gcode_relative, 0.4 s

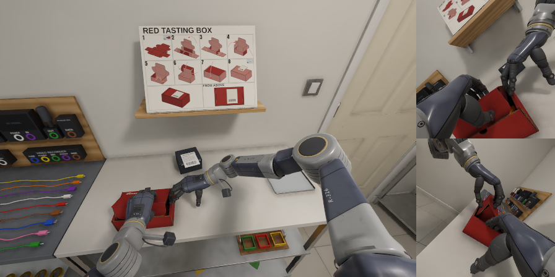R 515 33 886, -9 37 -92, 1 93 37, 96, tips 15 -9 124, 21 102 125, 4 103 125, -12 102 122, -28 100 105. L 484 146 934, 55 -1 -84, -84 2 -55, 37, tips 15 -21 124, 21 -73 125, 4 -74 125, -12 -71 122, -27 -71 109. Base. Head -7 36. Camera 114 -10 1477, 81 -10 -58, -12 -99 0

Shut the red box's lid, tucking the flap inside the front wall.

T1 G91 G1 X0.4 Y0.1 Z19.7 A0.0 B0.0 C0.0 S80.1
T1 M100 (index) 0.4 0.9 0.0
T1 M100 (middle) -0.1 0.0 -0.9
T2 G91 G1 X-14.8 Y0.4 Z-5.3 A0.2 B-1.4 C-0.4 S42.6
T2 M100 (thumb) -1.1 6.6 0.5
T2 M100 (index) -0.1 -6.0 0.7
T2 M100 (middle) -0.2 -5.5 0.7
T2 M100 (ring) -0.6 -5.8 0.7
T2 M100 (little) 0.0 -3.7 0.0
